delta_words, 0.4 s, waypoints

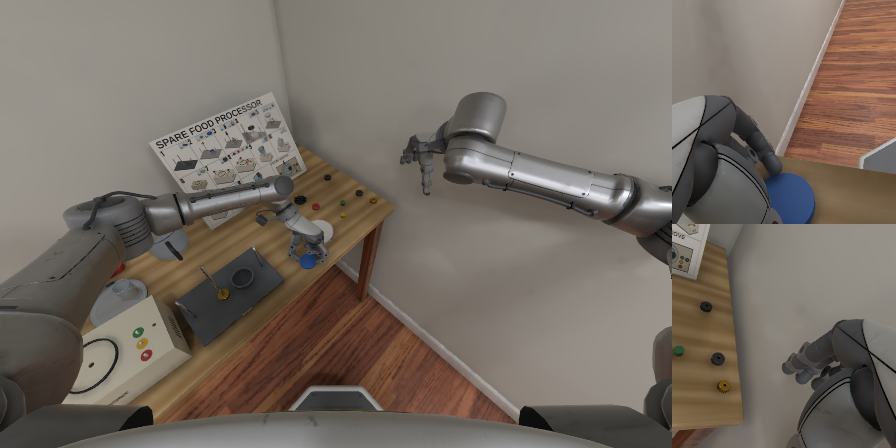R 202 442 509, 0 100 0, -20 0 98, 104, tips 9 -10 133, 25 112 135, 6 113 135, -11 113 131. L -84 677 388, -5 92 -40, -99 2 16, 29, tips 14 -18 124, 16 -81 124, 7 -47 80, -11 -44 71. Base. Head 0 52. Camera 685, 0 79 62, 100 0 0

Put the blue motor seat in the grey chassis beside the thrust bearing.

R right 0 tipaway 0t500500500i500500500m500500500r500500500 L right 0 close 17t500495499i500506498m500500495r500500495 B500500500
